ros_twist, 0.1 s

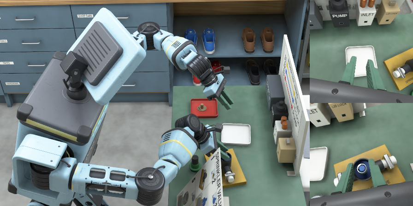R 575 125 97, 65 16 -74, 24 -97 0, 31. L 561 344 156, 63 -11 -77, -18 -98 -1, 22. Base. Camera 699 -1218 1501, -21 73 -65, 97 23 -5

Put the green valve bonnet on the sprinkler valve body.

right_twist: {linear: {x: -0.053, y: -0.017, z: 0.073}, angular: {x: 0.00, y: 0.00, z: 0.00}}
right_gripper: {position: 0.031}
left_twist: {linear: {x: 0.000, y: 0.000, z: 0.000}, angular: {x: 0.00, y: 0.00, z: 0.00}}
left_gripper: {position: 0.022}
cmd_vel: {linear: {x: 0.000, y: 0.000}, angular: {z: 0.00}}
